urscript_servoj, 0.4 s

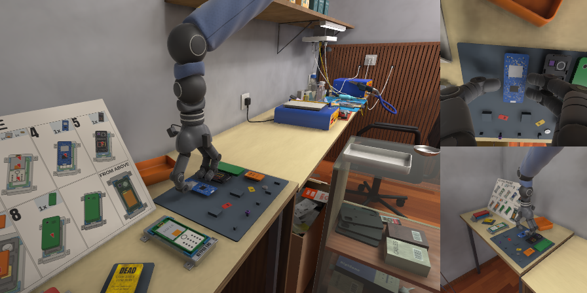R joints 97 11 -124 99 -58 1 -106, 698 39 803, 1 -1 -100, 23 -97 1, 46, tips 0 -35 159, 15 33 161, -15 34 160. Torso joints 742. Camera 208 387 1150, 69 -62 -37, -67 -74 -2
servoj([1.6927, 0.1881, -2.1574, 1.7365, -1.0097, 0.0169, -1.8508])
rq_move(178)
set_thumb([0.000, -0.035, 0.159])
set_index([0.015, 0.033, 0.161])
set_middle([-0.015, 0.034, 0.160])
set_torso([0.742])

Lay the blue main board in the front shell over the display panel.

servoj([1.6826, 0.1889, -2.1628, 1.7314, -1.0041, 0.0088, -1.8562])
set_middle([-0.015, 0.033, 0.160])
